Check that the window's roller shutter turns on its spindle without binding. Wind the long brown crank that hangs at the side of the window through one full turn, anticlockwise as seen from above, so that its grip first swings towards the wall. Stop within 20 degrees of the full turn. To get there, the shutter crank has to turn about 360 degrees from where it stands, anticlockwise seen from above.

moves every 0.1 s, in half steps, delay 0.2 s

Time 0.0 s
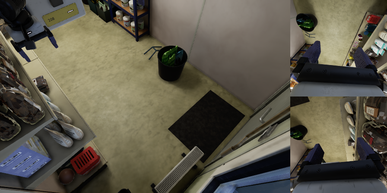C558 R402609368500600500425500434094e321574378 L502611457500600500425500434094e490579536

hold
B503500502
B511500507
B521500515
B532500523
B541499529
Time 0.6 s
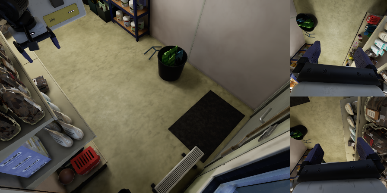C558 R405609366500600500426500433094e324574377 L504611457500600500426500433094e491579536

B549498535
B555496539
B560494543
B564492546
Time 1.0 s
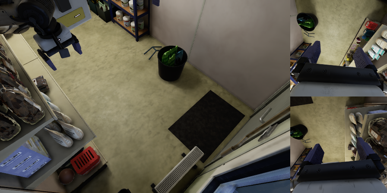C558 R430609357500600500432500426094e346574361 L520611457500600500433500426094e499579535

B565490548
B564488548
B561486547
B557484544
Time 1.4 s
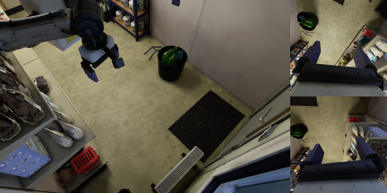C558 R467609346500600500444500417094e382574338 L542611456500600500444500417094e509579531

B551484540
B544485536
B536486531
B529488524
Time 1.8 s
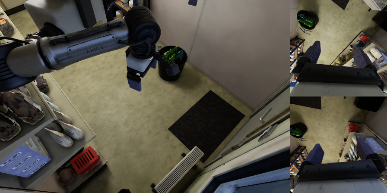C558 R498609338500600500455500411094e417574319 L558611457500600500455500411094e517579527

B520491517
B511494510
hold
hold
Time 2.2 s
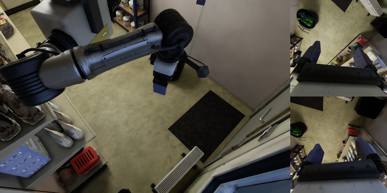C558 R514609335500600500461500408094e436574310 L565611458500600500461500408094e520579525

hold
hold
hold
R506506495495502494460
R517516489490504487460
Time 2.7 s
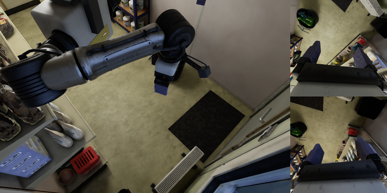C558 R514609335500600500461500408094e437574309 L565611458500600500461500408094e520579525

R529532482487504480460
R540544476482506474500
R546550474479508470500
R546552474479508470460
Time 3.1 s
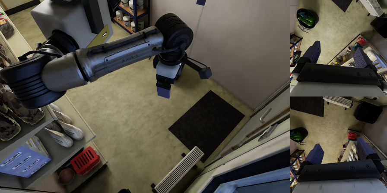C558 R517613332509599494459498409093e437575308 L565611458500600500461500408094e520579525

R544552475479508470462e509508498
R544550475479508470500
R544550475479508470500
R543552477481508472500
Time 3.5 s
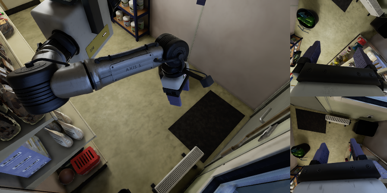C558 R527624327529593477452493412057e438578307 L565611458500600500461500408094e520579525

R543550477481508472500
R544550475479506470500
R543548477479506470500e531546494
R543548477479508470500
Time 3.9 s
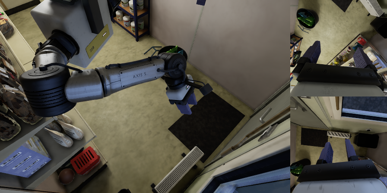C558 R537635321545580462445491417037e443582307 L565611458500600500461500408094e520579525

R543548474479508470500
R543546474479508470500e533564494
R543546474479508470500
R543544471479510470500
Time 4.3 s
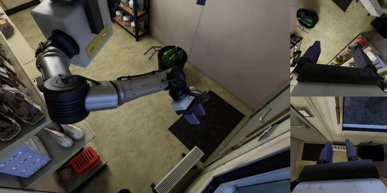C558 R547646316559562448439491421037e450591306 L565611458500600500461500408094e520579525

R545540470478508472500
R544540468478508472500
R544536465479508470500e535572513
R544530463479508470500e532572515
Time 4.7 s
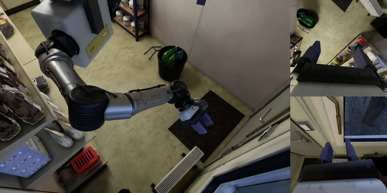C558 R556655310566539436433493426037e458605307 L565611458500600500461500408094e520579525

R540522464479510470500
R534512468481508472500
R521504476484506480500
R512500483490504487500
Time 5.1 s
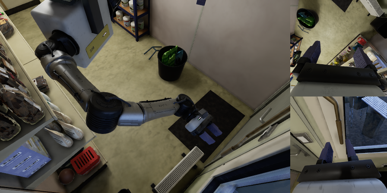C558 R566662302567514427427497432037e466619311 L565611458500600500461500408094e520579525

R507498492495502494500
hold
hold
hold
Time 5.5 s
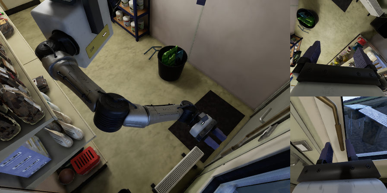C558 R569663298566500425425500434037e469624314 L565611458500600500461500408094e520579525

R507500487500500500488
R513500475
R519500470
R521500471
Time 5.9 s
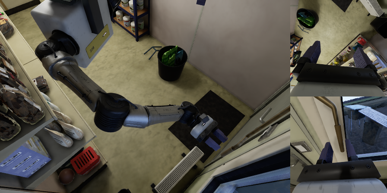C558 R570663297566500425425500434037e469625314 L565611458500600500461500408094e520579525

R517500476
R510500484
R507500492
hold
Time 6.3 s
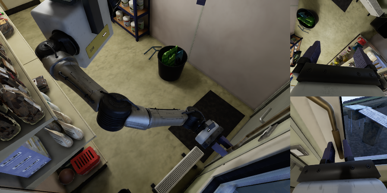C558 R574663291566500425425500434025e470627315 L565611458500600500461500408094e520579525

hold
R500498500500500500486
hold
R500500500
hold
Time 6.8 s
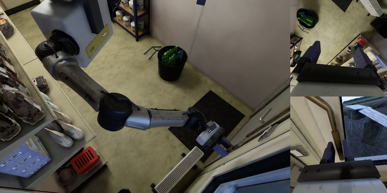C558 R574662290566500425425500434025e471627316 L565611458500600500461500408094e520579525

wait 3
R501500502500500500494
hold
hold
R508500497e509498508
R517500492e515500516
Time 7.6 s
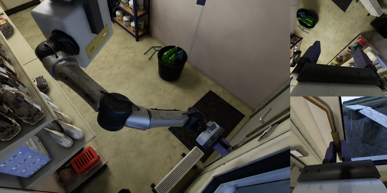C558 R574662290566500425425500434016e471627316 L565611458500600500461500408094e520579525

R530500487
R544500485
R551500493
R552500505
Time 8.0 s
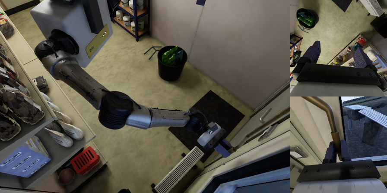C558 R576662288565500424424500435016e473627318 L565611458500600500461500408094e520579525

R551500516
R551500526
R547500537
R537500544
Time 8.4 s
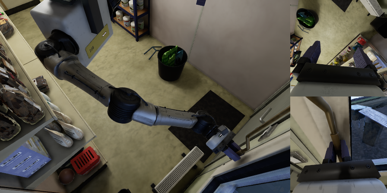C558 R584662286565500424424500435016e479633326 L565611458500600500461500408094e520579525

R530500548
R521500552
R509500554
R500500551
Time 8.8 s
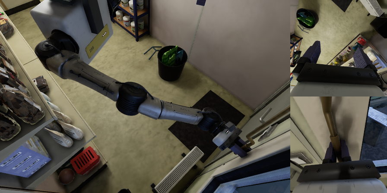C558 R591662290565500424424500435016e484637335 L565611458500600500461500408094e520579525

R490500549e495472484
R478500543
R467500536
R459500529
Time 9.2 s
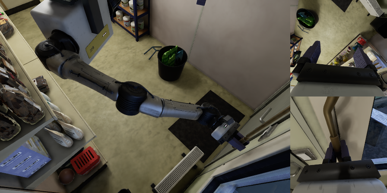C558 R590662296566500425425500434016e483634333 L565611458500600500461500408094e520579525

R454500516
R450502504
R450502491500504500505
R454502477500504500504
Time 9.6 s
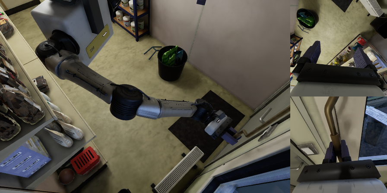C558 R584662301567500426426500433016e479629326 L566611458500600500462500408094e520579525

R460502465e477484470
R466502453e481490476
R479502440
R488502430
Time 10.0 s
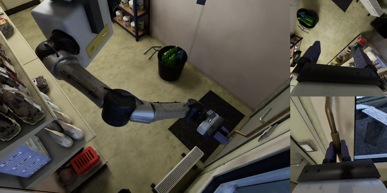C558 R576662301569500427427500431016e473626319 L565611459500600500462500408094e520579525

R503500426
R514500433
R517500451
R516500465500506500515
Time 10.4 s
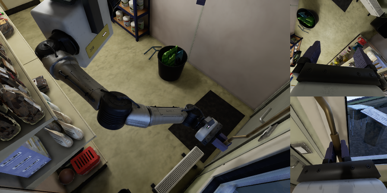C558 R574662293568500426426500432016e471626316 L565611458500600500461500408094e520579525

R511500479
hold
hold
hold
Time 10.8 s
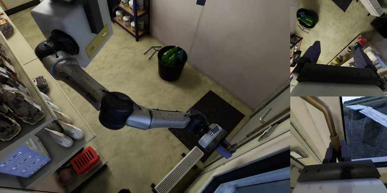C558 R576663288567500425425500433018e472628317 L565611458500600500461500408094e520579525

hold
hold
hold
hold
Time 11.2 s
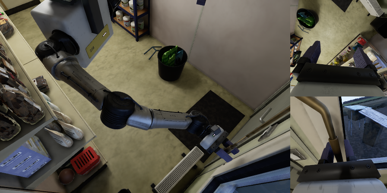C558 R577662286566500425425500434031e473629318 L565611458500600500461500408094e520579525

R487500515
R472500532500500500519e484478482
R454500549
R443498563500500500529
R437498569e476478476
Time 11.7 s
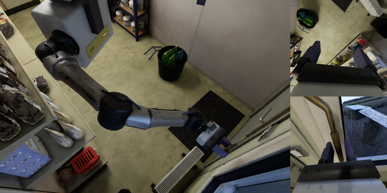C558 R573663291566500425425500434031e471627316 L565611458500600500461500408094e520579525

R441498567e482478484
R454500554
R469502535
R487498515
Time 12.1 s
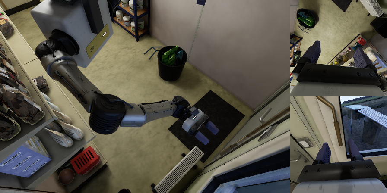C558 R560662306566500425425500434055e466622311 L565611458500600500461500408094e520579525

hold
R500500500
hold
hold
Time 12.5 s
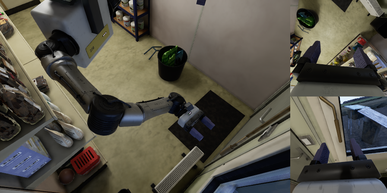C558 R558662309566500425425500434060e465622310 L565611458500600500461500408094e520579525

hold
hold
hold
hold
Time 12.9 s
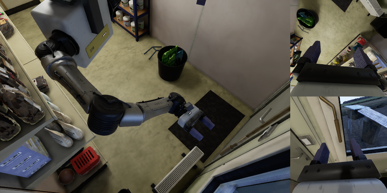C558 R558662309566500425425500434060e465622310 L565611458500600500461500408094e520579525

hold
hold
hold
hold
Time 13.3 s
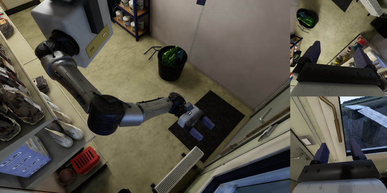C558 R558662309566500425425500434060e465622310 L565611458500600500461500408094e520579525

done
